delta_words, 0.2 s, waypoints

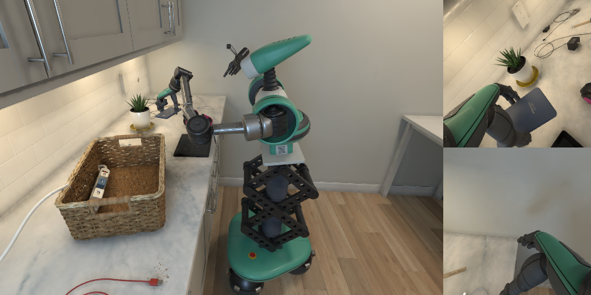R 39 344 1735, -56 81 17, 25 -2 97, 96, tips 15 -12 123, 21 106 124, 4 106 125, -13 107 122, -28 104 102. L -269 427 1208, -1 100 0, 93 1 -37, 65, tips 15 -4 124, 24 -85 125, 6 -85 125, -10 -43 56, -22 -42 51. Base. Camera 1494, 0 47 88, 100 -1 0

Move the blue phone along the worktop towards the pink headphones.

R away 1i500500500 L left 15 down 28 away 26 ccw 7 tipleft 1 close 15t500474498i499512499m500512498r500500500l500500500 B500500500
